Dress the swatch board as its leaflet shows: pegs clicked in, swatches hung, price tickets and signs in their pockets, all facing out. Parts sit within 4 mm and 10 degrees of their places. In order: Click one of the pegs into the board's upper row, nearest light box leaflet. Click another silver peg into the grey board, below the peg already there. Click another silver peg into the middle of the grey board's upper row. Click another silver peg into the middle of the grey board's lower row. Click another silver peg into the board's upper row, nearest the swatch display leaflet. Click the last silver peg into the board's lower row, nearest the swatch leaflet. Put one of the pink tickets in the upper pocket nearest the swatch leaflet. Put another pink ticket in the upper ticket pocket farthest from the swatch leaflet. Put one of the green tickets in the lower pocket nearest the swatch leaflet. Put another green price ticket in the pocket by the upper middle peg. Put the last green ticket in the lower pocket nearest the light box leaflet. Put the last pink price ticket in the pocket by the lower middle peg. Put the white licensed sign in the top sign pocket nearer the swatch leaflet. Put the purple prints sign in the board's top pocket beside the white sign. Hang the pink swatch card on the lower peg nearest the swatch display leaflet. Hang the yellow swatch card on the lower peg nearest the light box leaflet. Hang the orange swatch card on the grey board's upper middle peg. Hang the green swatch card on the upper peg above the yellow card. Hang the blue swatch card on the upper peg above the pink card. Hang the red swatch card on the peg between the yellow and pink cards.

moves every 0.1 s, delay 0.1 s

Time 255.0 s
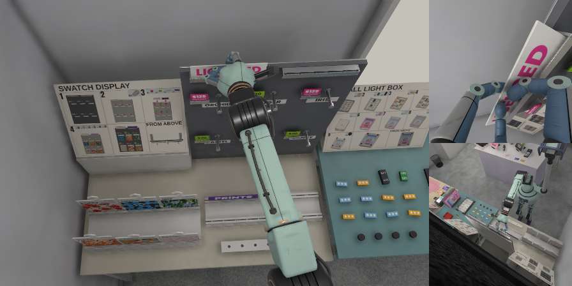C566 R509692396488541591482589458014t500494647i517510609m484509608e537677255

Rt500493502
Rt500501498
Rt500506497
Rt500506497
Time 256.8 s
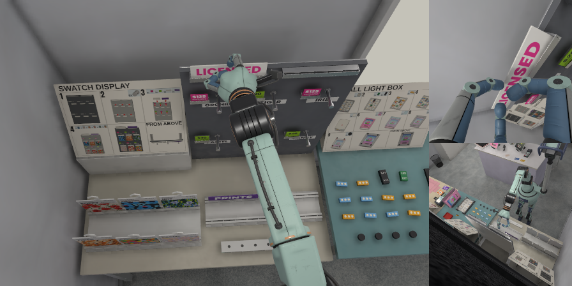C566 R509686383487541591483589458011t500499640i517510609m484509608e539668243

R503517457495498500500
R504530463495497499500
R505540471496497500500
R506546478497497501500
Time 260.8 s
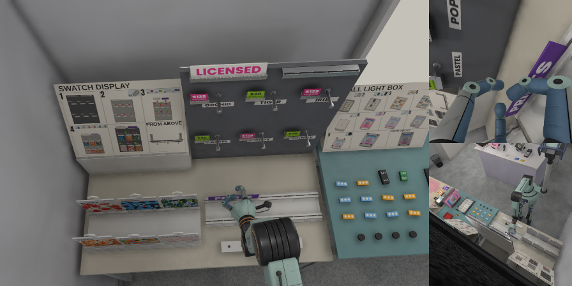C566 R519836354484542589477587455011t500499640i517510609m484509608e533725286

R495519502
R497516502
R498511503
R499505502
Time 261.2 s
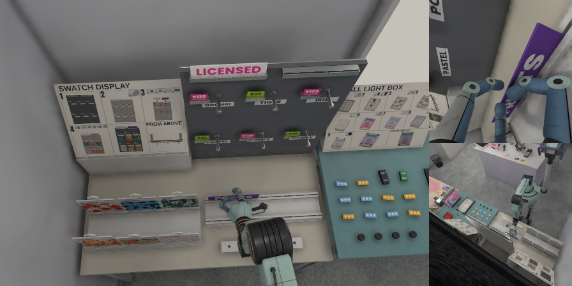C566 R518844354484542589477587456011t500499640i517510609m484509608e531732287

hold
hold
Rt500510493
Rt500517488
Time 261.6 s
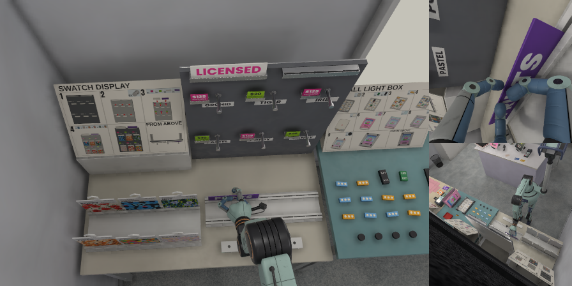C566 R517845355484542589477587456011t500499640i517510609m484509608e531732287

hold
Rt500511491
Rt500508492
Rt500508491
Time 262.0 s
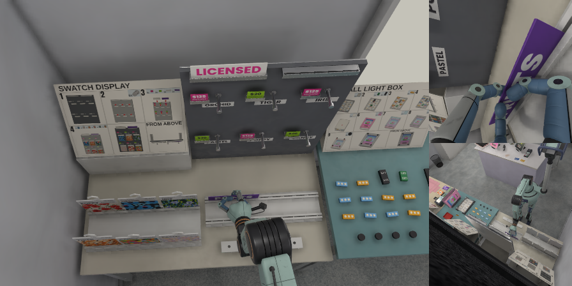C566 R517844355484542589477587456019t500513631i517510609m484510608e531732287

Rt500509490
Rt500510489
Rt500511488
Rt500512488
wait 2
R500494499
R500486499
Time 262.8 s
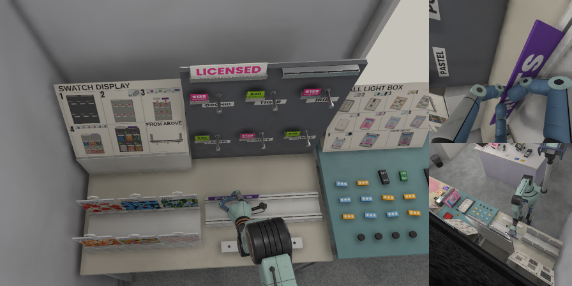C566 R517843355484542589477587455021t500515630i517511609m484511608e531731287

R501475500501500501500
R503466501501500502500
R506457502501500505500
R508451503501499509500
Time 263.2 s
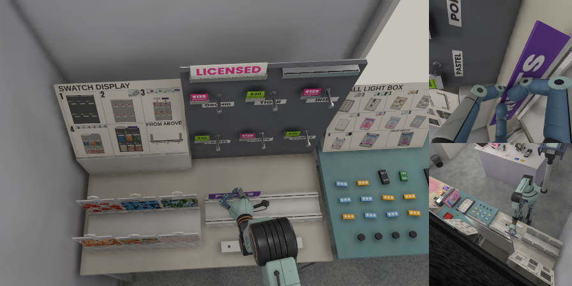C566 R519829355482540590474586457021t500515630i517511609m484511608e534718284

R511450504500497513500
R514449504499495516500
R516449505499495516500
R516449505499494515500
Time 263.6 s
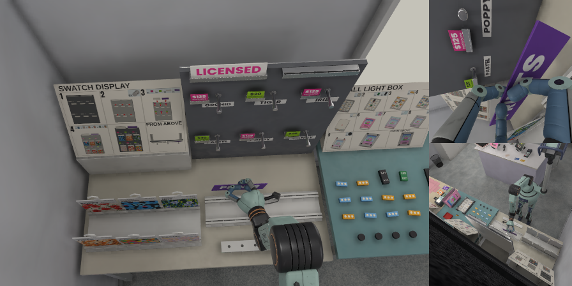C566 R524806357469535588459579454021t500515630i517511609m484511608e545701277

R516450505498493513500
R518451506498493512500
R519450507498493510500
R519451507498493507500
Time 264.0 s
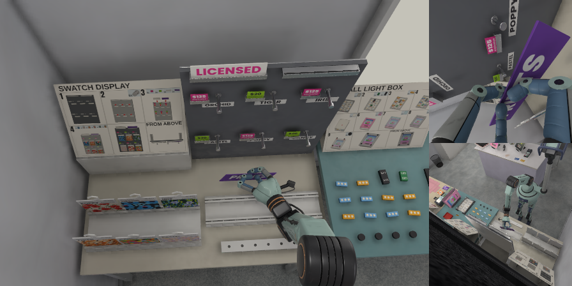C566 R532784359454531584450569447021t500515630i517511609m484511608e555687267

R518452507498494505500
R518449507498494503500
R519450507498494500500
R519451507498495498500
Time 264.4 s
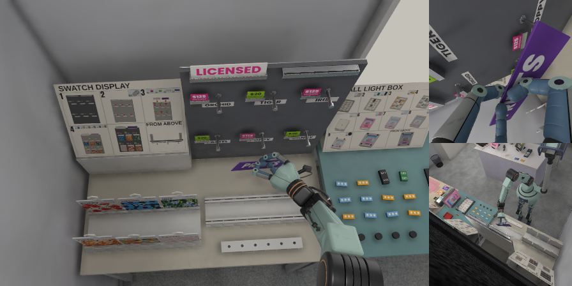C566 R540762361446531578453565441021t500515630i517511608m484511608e560678256

R519451508498496496500
R519450508498497494500
R518452508498498493500
R519451509498500492500
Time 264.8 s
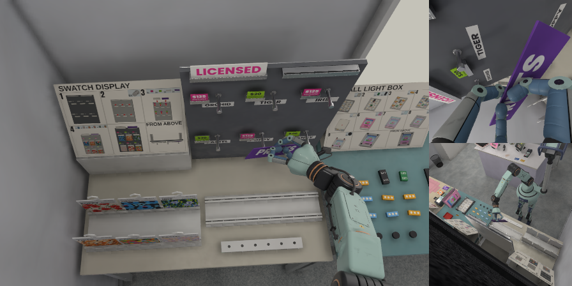C566 R548741365445538575461567437021t500515630i517511608m484511608e561671247

R519451510499501491500
R518451510499503490500
R518453511499505489500
R518451513501506489500
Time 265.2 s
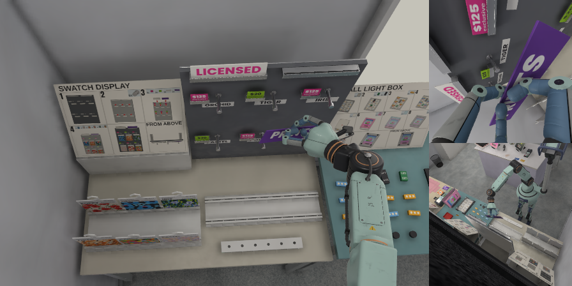C566 R557719369455547576469571437021t500515630i517511608m484511608e560667241

R518452514502507490500
R517454516502509490500
R517455520503510491500
R516457523505509492500
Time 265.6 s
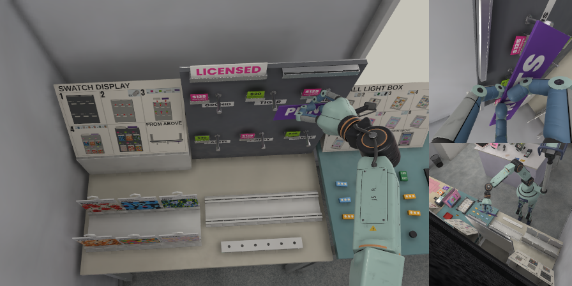C566 R565698376472550582472578443021t500515630i517511608m484511608e559667241

R514463529507508493500
R512470535508506495500
R508483536508503497500
R503494533506501498500
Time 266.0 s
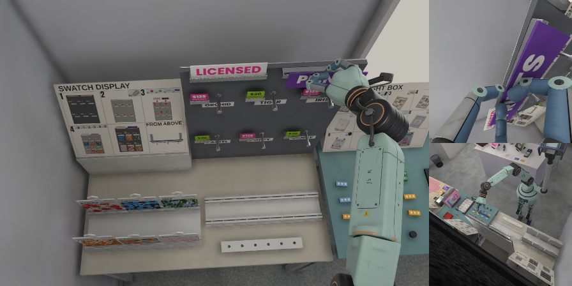C566 R571685390483543589475585454021t500515630i517511608m484511608e561674252

R500500526504500499500
R499502517
R499502508
hold
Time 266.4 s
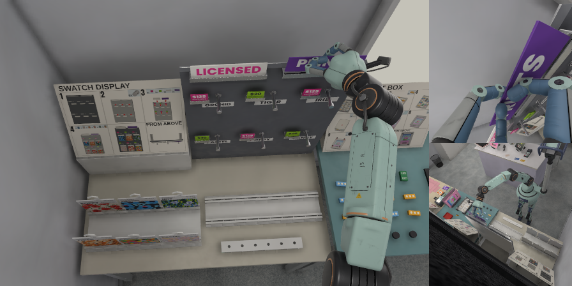C566 R571685398484541590475587456021t500515630i517511608m484511608e562681260

R500499500
hold
hold
hold
hold
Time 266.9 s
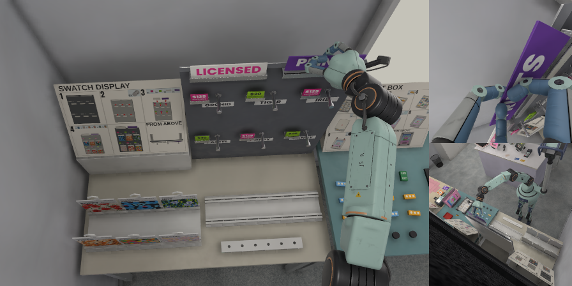C566 R571685398484540590475587457021t500515630i517511608m484511608e562681260

R500502500
R501504501501500500500
R502505502502500499500
R501503501
R500503500
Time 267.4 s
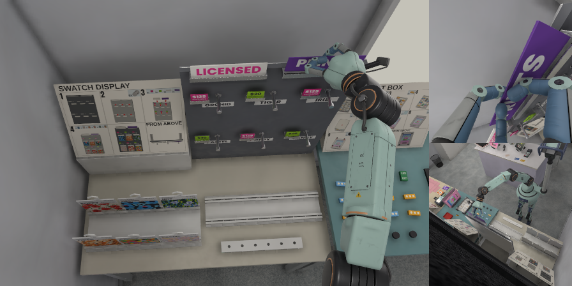C566 R571687399484539591476588458021t500515630i517511608m484511608e562680259

R500502500
R501502500
R501503500
R501503500
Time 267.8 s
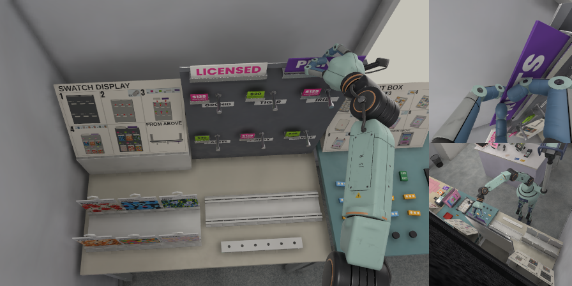C566 R571687399484539591476588458021t500515630i517511608m484511608e562680259

R501502500
R502502501
R502503501
R501503500500500500500
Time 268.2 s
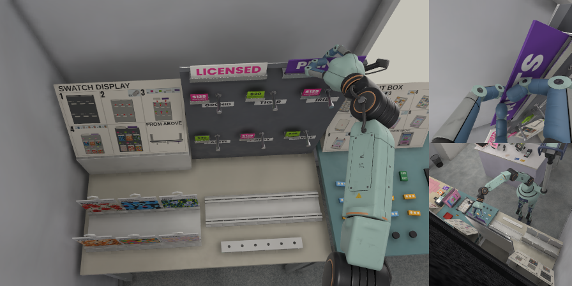C566 R572688399484539591476588458021t500515630i517510608m484511608e562680259

R500500500t500500497
Rt500498498
Rt500497499
hold
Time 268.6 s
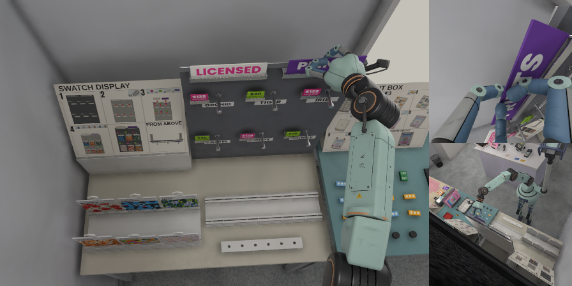C566 R572688399484539591477588458018t500512631i517510608m484510608e562680259

Rt500502496m500500501
Rt500506493
R500499500501501501500
R499497500501501502500
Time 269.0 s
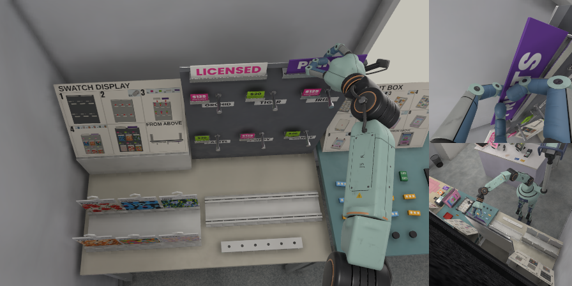C566 R572688399484539591476588459017t500511630i517510609m484510608e562680259

R498495499502501503500
R498496499
R499499499501500501500
R499502500
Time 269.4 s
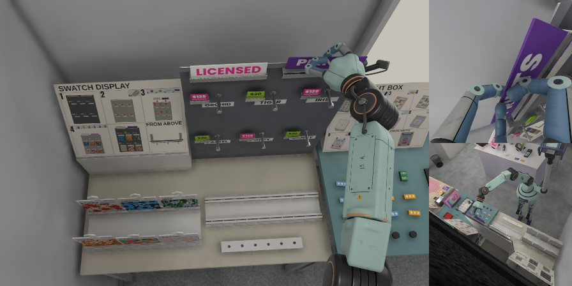C566 R571686399484536592473588461018t500512630i517510609m484510608e562679258

R500502500
R500502500
R501502500
R502502500
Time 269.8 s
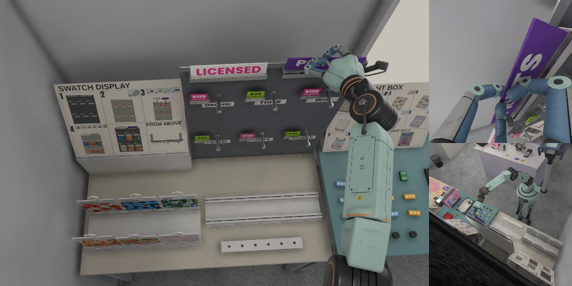C566 R571687399484536592473588461018t500512630i517510609m484510608e562679257

hold
R501501500
R501502500
R500503500
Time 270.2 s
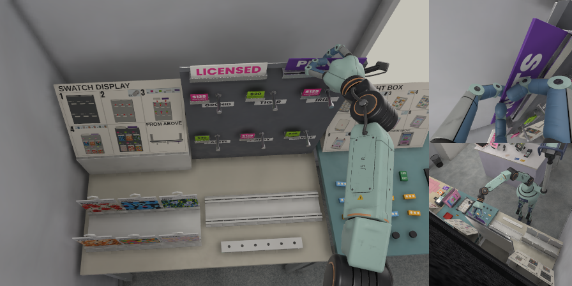C566 R572688399484536592473588461018t500512630i517510609m484510608e562679257

R499504500500500499500
R500500501500500500500
hold
hold
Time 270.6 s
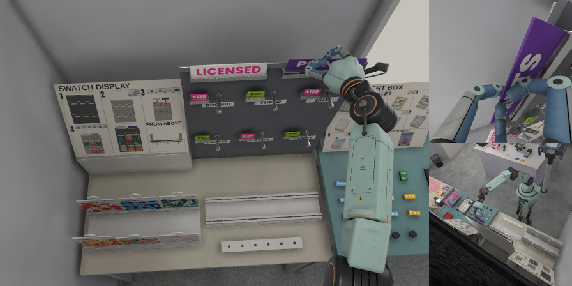C566 R572688399484536592473588461018t500512630i517510609m484510608e562679257

R500499499
hold
hold
hold
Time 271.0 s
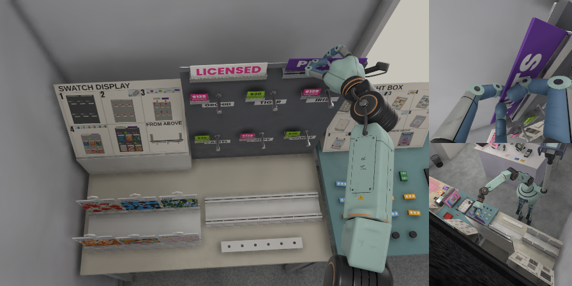C566 R572688399484536592473588461018t500512630i517510609m484510609e562679257

R501501500499502498500
R501501500499502497500
R500501500
R500503500
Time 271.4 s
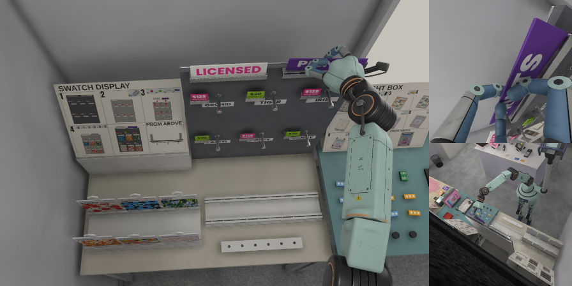C566 R572688399487537592474588461018t500512630i517511609m484510608e562678257

R500504500500500499500
R500500501
hold
hold
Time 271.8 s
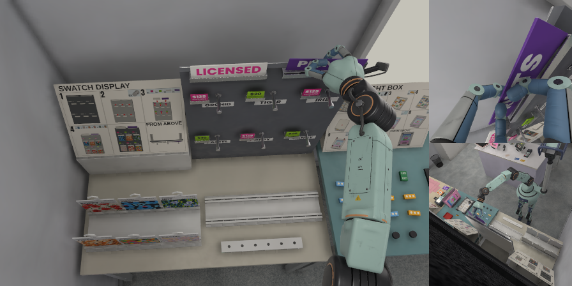C566 R572688399487537592475589461018t500512630i516510609m484510608e562679257

hold
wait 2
R500499499
R500498498501500498500
R500497497502501497500
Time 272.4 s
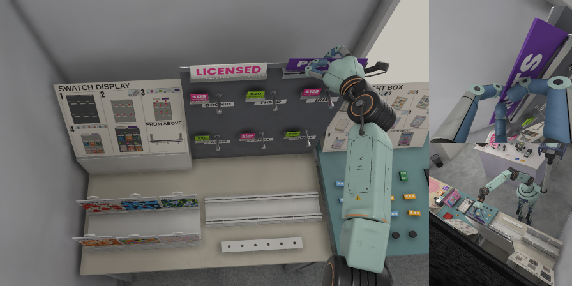C566 R572688398487537592476589461018t500512630i517510609m484510608e561678257

R499498497501501497500
R499501499
R499502500
R499504501
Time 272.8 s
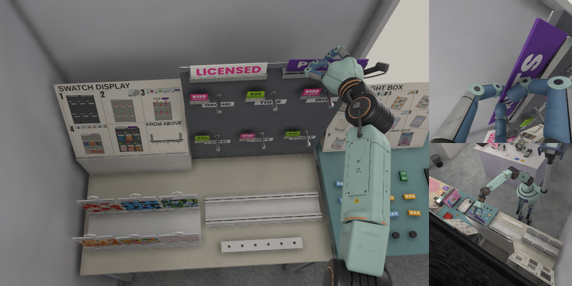C566 R572688398489536593478590462018t500512630i516511609m484510608e561677255

R499504500500500499500
R499505500
R500500501
hold
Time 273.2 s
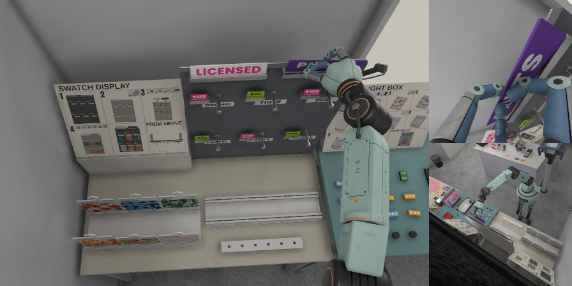C566 R572689398489536593479590462018t500512630i517510608m484510608e560677255

hold
R500499499
hold
hold
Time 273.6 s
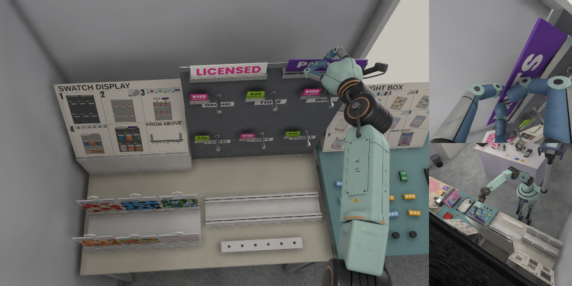C566 R572688398489536593479590462018t500512630i517510609m484510608e560677255

Rt500508491
Rt500511488
Rt500513486
Rt500515484
Rt500516483
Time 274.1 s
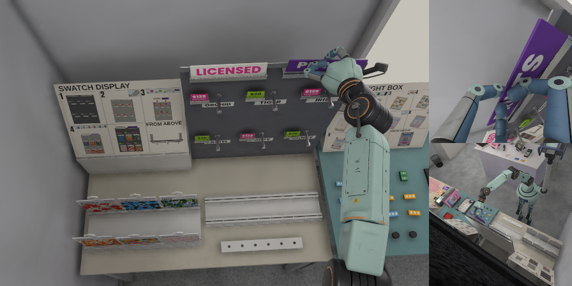C566 R572688398489536593479590462020t500514630i517511609m484511608e560677255

Rt500516483m500498500
R500501500500500499500
hold
R500502500500500500500
hold
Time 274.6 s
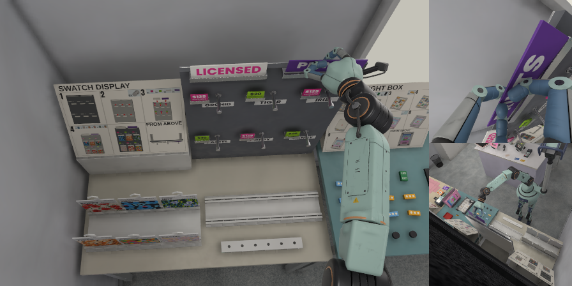C566 R572688398489536593479590463022t500516630i517512609m484512608e561677255

hold
R500500500
R499498500499500500500
R497496501495497501500
R496495502492495502500
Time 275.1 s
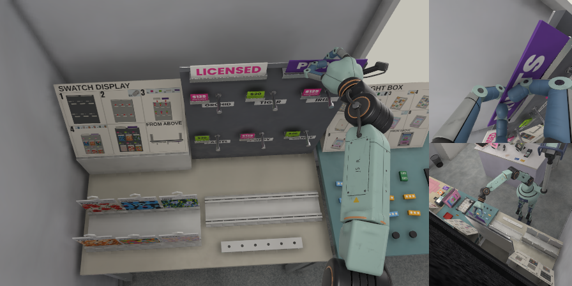C566 R571687398488537592479590461022t500517630i517512609m484512608e561678257

hold
hold
hold
hold
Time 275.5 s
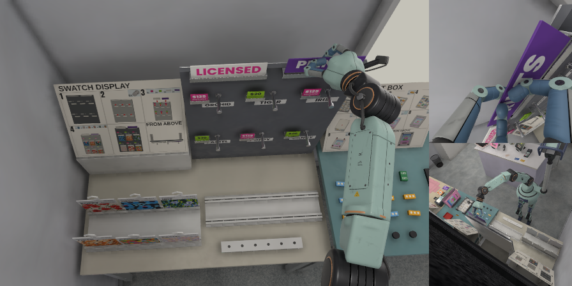C566 R571687398484543589480587455022t500517630i517512609m484512608e562681260

hold
hold
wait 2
R500500501501501500500
R500500501502501500500
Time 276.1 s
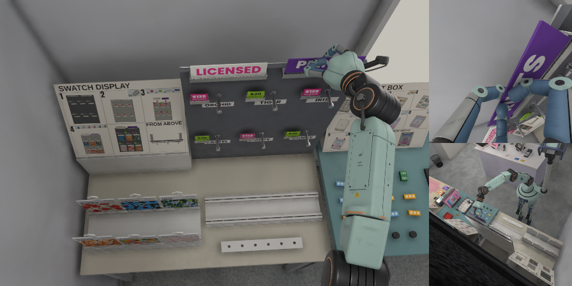C566 R571687398485542589480587455022t500517630i517512609m484512608e562681260

R500501500502501500500
R500502500
hold
R500502500
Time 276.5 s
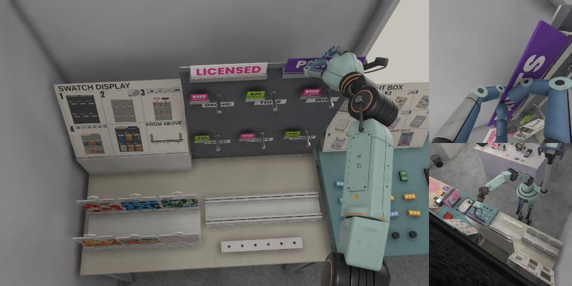C566 R571687398486540590479588457022t500517630i517512609m484512608e562680259

R501503500
R502502500
R502502500
R501502500
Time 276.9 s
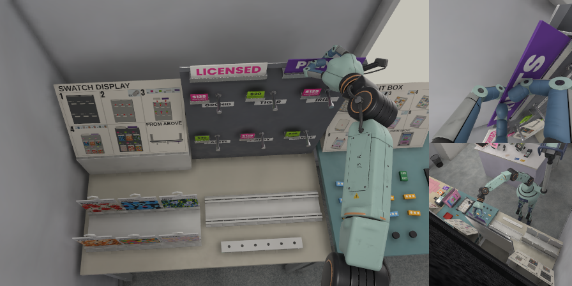C566 R571688399486540590479588457022t500517630i517512609m484512608e562680259

R501502500500500499500
R500502500
R499503500
R499503500500500499500
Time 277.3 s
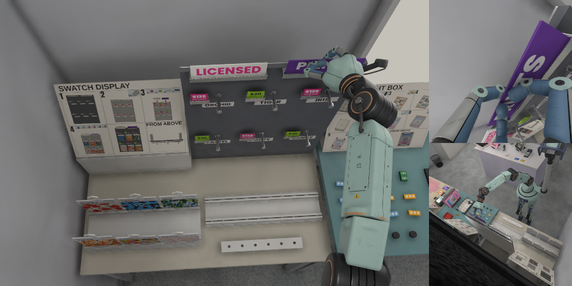C566 R571689399486540590480588457022t500517630i517512609m484512608e562680258

R499503500
R499504500500500499500
R499504500
R500503500500500499500
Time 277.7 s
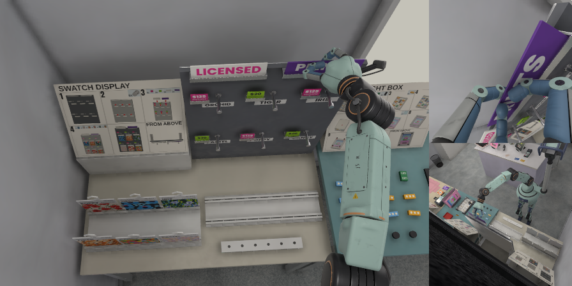C566 R571691399487541590481589457022t500517630i517512609m484512608e561679258

R500502499
hold
hold
hold
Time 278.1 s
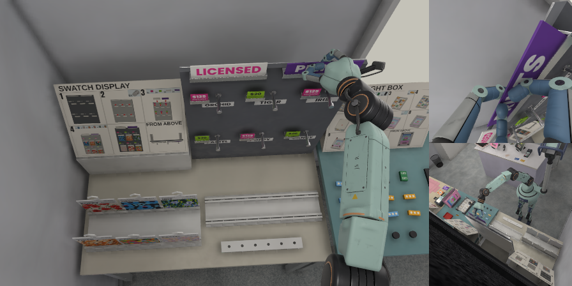C566 R571691398487541590482589458022t500517630i517512609m484512608e561679258

Rt500482516
Rt500473519
Rt500472519
Rt500477510
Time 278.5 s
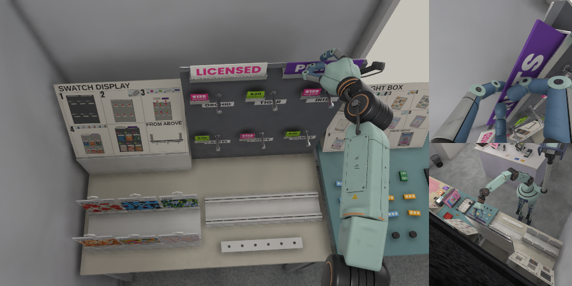C566 R571692398487541590482589457014t500494647i517510609m484509608e561679258

Rt500495500
Rt500500499
Rt500504498
Rt500504497
hold
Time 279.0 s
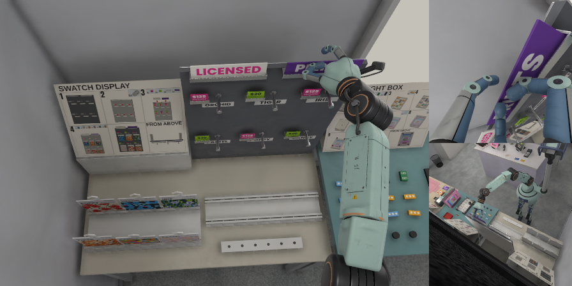C566 R571691398487541590482589457015t500492646i517510609m484509608e561679258

Rt500503498
Rt500504497
hold
R500499500
R500496500t500503497
R500492498t500503497
R500489497t500503497
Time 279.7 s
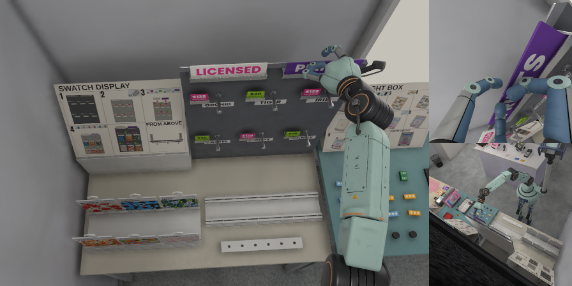C566 R571690398487541590482589457012t500497642i517510609m484509608e561679258

R500487495t500502498
R501490487
R501495476
R500496464499500501500
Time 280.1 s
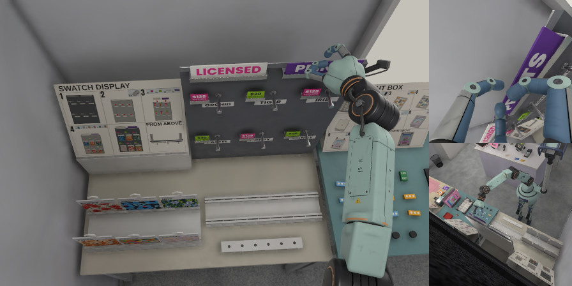C566 R571686392487540591482589458010t500499640i517510609m484509608e560674252

R498498456497500502500
R492506454495498504500
R484514455494496506500
R478521459494494509500
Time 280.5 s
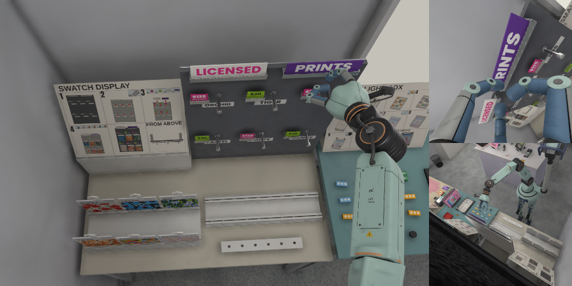C566 R567688373482544588477585453010t500499640i517510609m484509608e557663234

R475525464495492512500
R473529467496491514500
R471531469497492516500
R470532473498493516500
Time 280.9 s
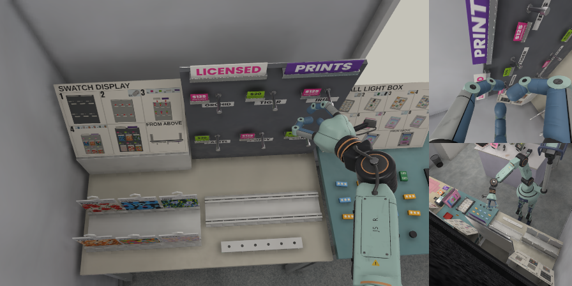C566 R555700358464543583467577446010t500499640i517510609m484509608e554659223

R469533474499494516500
R468533475500495516500
R468534476500496516500
R468535477500498516500
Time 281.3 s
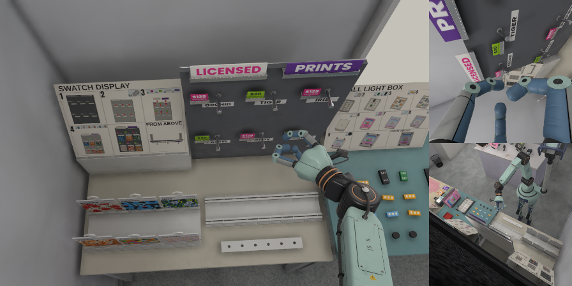C566 R541715346449532580453567443010t500499640i517510609m484509608e553658220

R467535478500499515500
R468535478500501513500
R468535479500502511500
R467536479500503508500
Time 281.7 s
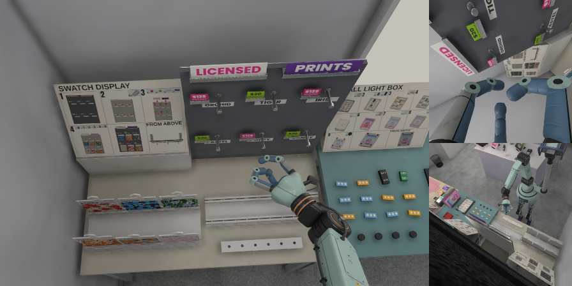C566 R526730337445521581440557444010t500499640i517510609m484509608e551659222

R467536479500504506500
R467536479500504504500
R468536480499505501500
R468537480499505498500
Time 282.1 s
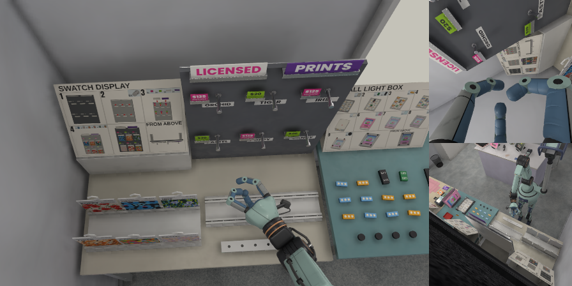C566 R511746328449518584432553448010t500499640i517510609m484509608e547661229

R469536481499504495500
R469538482500504492500
R469538482500504490500
R469539482500504487500
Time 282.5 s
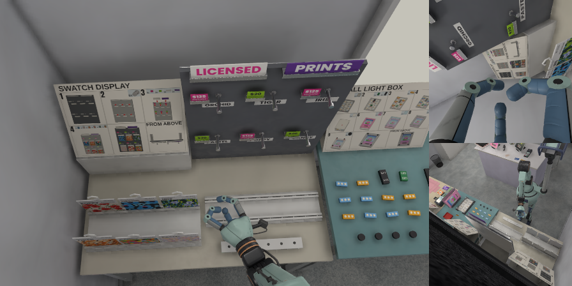C566 R498763320457523587435560453010t500499640i517510609m484509608e537666239

R471539483501504485500
R472541484502504482500
R473542485502504481500
R476543487501503483500
